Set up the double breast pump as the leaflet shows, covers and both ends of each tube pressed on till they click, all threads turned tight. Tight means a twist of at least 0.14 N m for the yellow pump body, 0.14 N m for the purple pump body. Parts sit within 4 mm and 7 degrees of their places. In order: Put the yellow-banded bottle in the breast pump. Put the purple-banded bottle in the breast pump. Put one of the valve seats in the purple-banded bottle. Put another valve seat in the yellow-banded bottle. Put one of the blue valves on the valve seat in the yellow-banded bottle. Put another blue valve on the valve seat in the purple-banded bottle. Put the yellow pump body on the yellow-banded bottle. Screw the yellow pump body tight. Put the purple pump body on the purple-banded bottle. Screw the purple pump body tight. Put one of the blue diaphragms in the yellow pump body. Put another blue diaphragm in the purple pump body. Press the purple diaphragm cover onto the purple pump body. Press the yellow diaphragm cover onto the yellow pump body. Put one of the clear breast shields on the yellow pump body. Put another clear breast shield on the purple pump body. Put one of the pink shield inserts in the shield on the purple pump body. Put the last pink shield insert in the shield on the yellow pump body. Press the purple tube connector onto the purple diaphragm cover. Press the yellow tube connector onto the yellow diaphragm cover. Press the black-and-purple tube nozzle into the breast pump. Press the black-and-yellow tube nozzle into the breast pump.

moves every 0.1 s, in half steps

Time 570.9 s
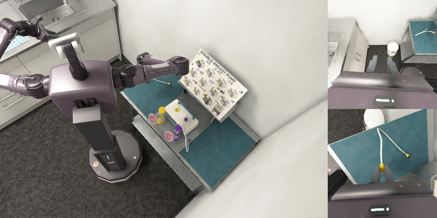C564 R492853476520597517587475542013e538752437 L344777506547572551564512424029e283749406

R499498498
R496498501 B500500498
R491498505503498501500 B499499496
R488500507503496501500 B498498494
R487500510500496500500 B497498492
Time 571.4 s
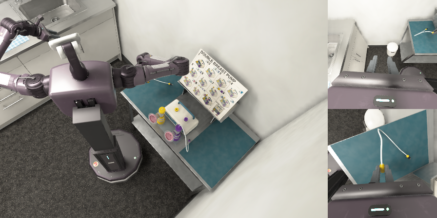C564 R491853476519596518587475543013e539752436 L346777507548572550563512423029e283749407

R484498513500496500500 B497498490
R479498517500496500500 B497497488
R473500519500494500500 B496497486
R470500522500492500500e480500548 B496496484
R468498523500492500500 B496496482
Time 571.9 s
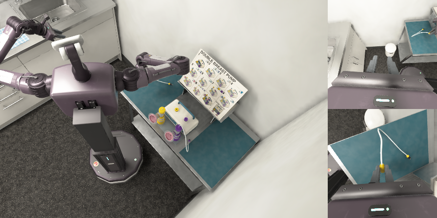C564 R491853477519596518587475543013e540753439 L355777509550572548559512420029e286750412

R467498526500492500500 B495496481
R463500527500492500500 B494496480
R461498528500492500500 B494495479
R460498529500492500500 B494495478
R458498531501492502500 B494495478
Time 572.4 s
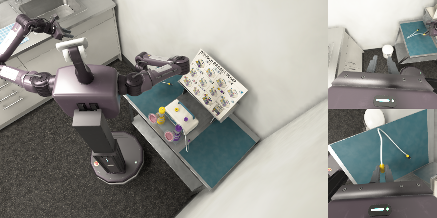C564 R491853476519597517587475543013e540754440 L367777510554572544553512416029e292750419

R457498534503490501500 B494495477
R457498532502490499500 B494494477
R457500532500490500500 B494494477
R458500531500490500500 B494495477
R460498529500492500500 B494495477
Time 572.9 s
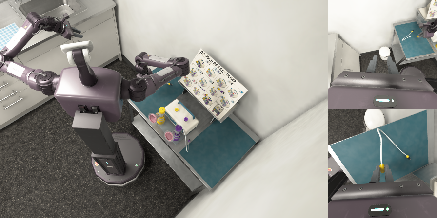C564 R491854477519596518587475543013e540756439 L383777511558572538544512411029e299750427

R460498529500492500500 B494495478
R460498529500490500500 B494495479
R461498528501492502500 B494496480
R465498526501492502500e469500531 B495496481
R468498523502492499500e469498531 B495496483
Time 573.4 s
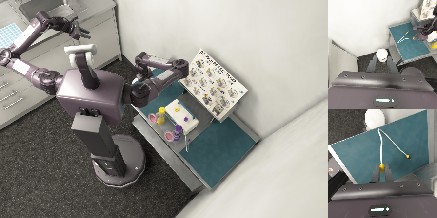C564 R491853477519597518587475543013e539756436 L396777511561572534537512408029e306750434

R470498522502494499500e472502528 B496496484
R473500519500494500500e475502525 B496497485
R478500515 B497497487
R482498514500496500500 B497497490
R487498510500496500500 B498498492
